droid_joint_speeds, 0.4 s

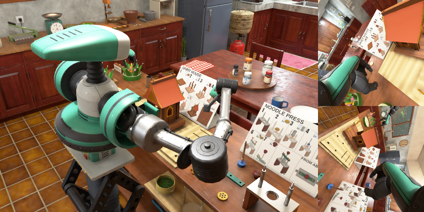R joints 136 87 -121 124 -77 48 123, 456 -254 411, 61 -10 -78, 17 99 0, 20, tips 15 22 124, 15 71 126, 7 43 74, -10 40 66, -22 39 60. L joints 34 62 1 74 73 -82 -45, 503 549 325, 8 15 -99, -88 48 0, 21, tips 15 -22 124, 16 -72 126, 6 -43 74, -10 -40 66, -21 -39 59. Torso joints 371. Base. Camera -380 -847 986, 54 67 -51, 78 -63 0

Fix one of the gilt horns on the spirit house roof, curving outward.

[0.00, 0.01, 0.00, 0.00, 0.00, 0.00, 0.00, 0.79, 0.000, 0.000, 0.000, 0.000, 0.000, 0.000, 0.000, 0.000, 0.000, 0.000, 0.000, 0.000, 0.000, 0.000, 0.000, 0.15, -0.02, -0.07, -0.17, -0.01, -0.02, -0.14, 0.79, 0.000, 0.000, 0.000, 0.000, 0.000, 0.000, 0.000, 0.000, 0.000, 0.000, 0.000, 0.000, 0.000, 0.000, 0.000, 0.000, 0.004, -0.043, 0.023]
